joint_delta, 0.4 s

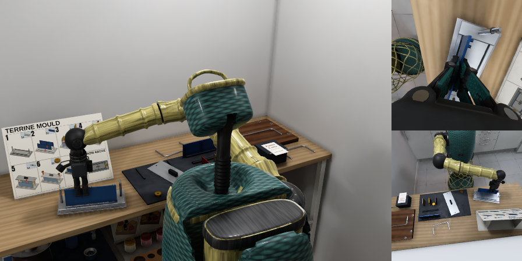R joints 108 -1 76 86 109 77 4, 666 290 87, 1 1 -100, 98 -20 1, 4. Torso joints 591. Base. Camera -885 509 1073, 82 -38 -43, -41 -91 1

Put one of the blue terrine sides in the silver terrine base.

R495498495500496496501497 B500500500
